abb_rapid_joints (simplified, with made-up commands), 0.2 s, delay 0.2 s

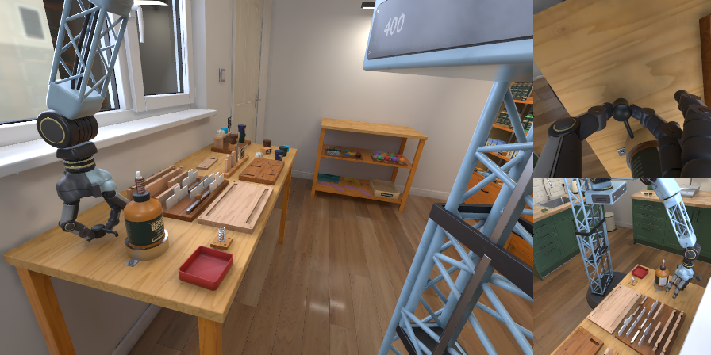R joints 35 80 10 74 -25 30 119, 704 -367 42, -4 -2 -100, -64 -77 4, 20, tips 0 -24 175, 30 95 177, 0 19 177, -30 95 177. Torso joints 816. Camera 319 220 454, -9 -92 -38, -100 7 7
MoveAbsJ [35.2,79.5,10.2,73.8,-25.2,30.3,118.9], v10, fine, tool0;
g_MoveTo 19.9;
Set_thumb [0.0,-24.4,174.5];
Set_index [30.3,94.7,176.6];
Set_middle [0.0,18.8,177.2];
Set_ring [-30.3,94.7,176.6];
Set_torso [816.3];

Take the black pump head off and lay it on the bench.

MoveAbsJ [35.0,81.5,9.8,72.5,-25.4,29.3,119.1], v40, fine, tool0;
g_MoveTo 5.1;
Set_thumb [0.0,5.2,161.0];
Set_index [30.3,94.6,176.7];
Set_middle [0.0,-26.6,150.3];
Set_ring [-30.3,94.6,176.7];
